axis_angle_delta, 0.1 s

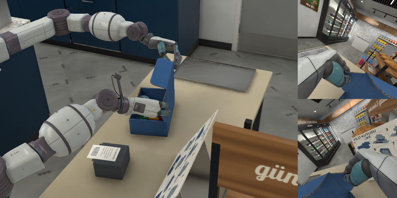R 977 98 200, 31 79 -53, 93 -36 0, 0, tips 21 48 153, 29 66 154, 6 69 155. L 962 442 192, 40 -74 -54, -88 -48 1, 0, tips 21 -48 153, 30 -65 155, 5 -69 156. Base. Camera 1236 -1097 1084, -21 80 -57, 97 22 -4

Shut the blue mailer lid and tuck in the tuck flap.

right position: -1.0 0.3 -0.1; rotation: -0.01 0.00 -1.00 7.4; gripper: 0.0; thumb: 0.1 1.3 -0.4; index: 0.0 -0.8 -0.3; middle: 0.0 -0.6 -0.3
left position: -1.0 -0.3 -0.1; rotation: 0.01 0.01 1.00 7.7; thumb: 0.2 -1.5 -0.5; index: -0.1 1.0 -0.4; middle: 0.1 0.7 -0.3
base: 0.0 0.0 0.0
